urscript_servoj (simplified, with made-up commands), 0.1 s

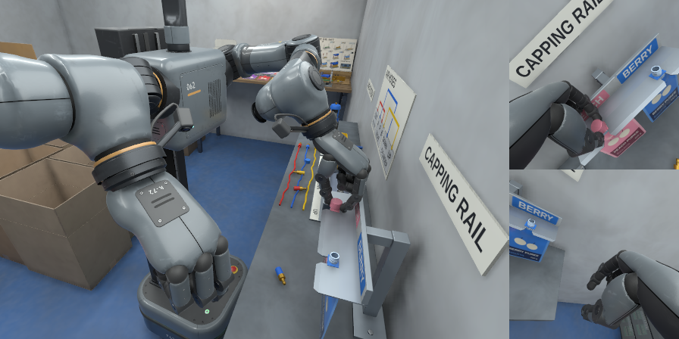R joints 123 136 -114 110 -95 67 -164, 434 -495 1091, -1 0 -100, 95 -31 -1, 13, tips 17 26 123, 25 67 125, 6 44 75, -13 40 67. L joints 104 14 -83 84 66 -81 93, 556 -211 1056, 0 1 -100, -100 4 0, 4, tips 15 -32 123, 25 -62 124, 6 -44 72, -13 -40 64. Torso joints 640. Base. Camera 564 -643 1358, -33 79 -51, 91 41 3
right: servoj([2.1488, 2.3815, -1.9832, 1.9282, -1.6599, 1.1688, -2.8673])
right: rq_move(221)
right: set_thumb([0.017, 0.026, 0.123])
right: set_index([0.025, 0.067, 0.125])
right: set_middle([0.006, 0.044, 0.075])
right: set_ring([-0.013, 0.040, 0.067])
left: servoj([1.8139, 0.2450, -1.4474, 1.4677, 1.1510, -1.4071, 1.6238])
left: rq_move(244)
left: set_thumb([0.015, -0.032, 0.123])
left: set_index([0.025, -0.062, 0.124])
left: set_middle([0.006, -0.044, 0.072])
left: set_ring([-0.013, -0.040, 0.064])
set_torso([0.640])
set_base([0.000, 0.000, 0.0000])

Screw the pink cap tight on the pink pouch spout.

right: rq_move(220)
right: set_index([0.026, 0.067, 0.125])
right: set_middle([0.006, 0.044, 0.074])
right: set_ring([-0.013, 0.040, 0.066])
left: servoj([1.7503, 0.3667, -1.4204, 1.5594, 1.1631, -1.1460, 1.2100])
left: rq_move(255)
left: set_thumb([0.018, -0.045, 0.119])
left: set_index([0.024, -0.047, 0.119])
left: set_middle([0.006, -0.044, 0.070])
left: set_ring([-0.013, -0.040, 0.061])
set_base([0.000, 0.000, 0.0002])
